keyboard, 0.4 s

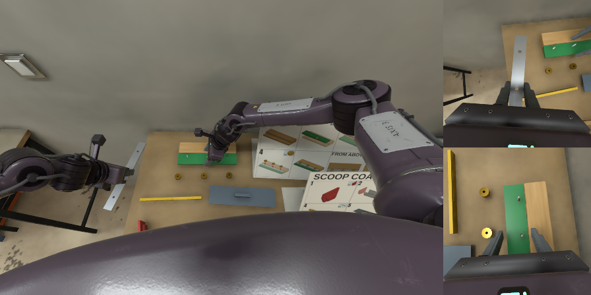R -60 702 359, -42 91 0, 1 0 100, 60. L -320 592 247, 10 91 41, 97 0 -24, 27. Base. Head -8 60. Camera 1584, 0 87 50, 100 0 0

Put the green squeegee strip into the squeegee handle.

R> r18 s1 x22 L> d41 f12 w11 k2 e12 j2 x12
